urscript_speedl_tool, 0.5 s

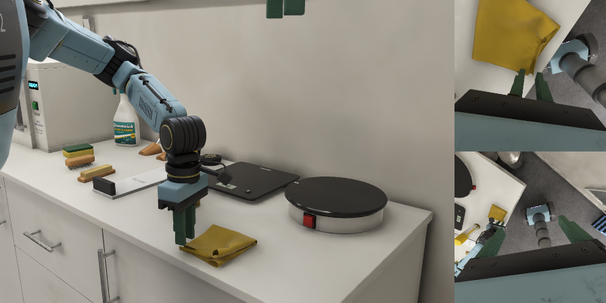R 65 -27 517, 0 100 0, 6 0 -100, 110. L -90 396 780, -2 100 -2, -45 -2 -89, 22. Camera 432, 0 27 96, 100 1 0

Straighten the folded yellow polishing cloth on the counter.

speedl(in_tool([0.000, 0.000, 0.000, 0.00, 0.00, 0.00]), a=5) # right
rq_move(0) # right
speedl(in_tool([-0.002, 0.002, 0.025, -0.14, 0.01, 0.08]), a=5) # left
rq_move(203) # left
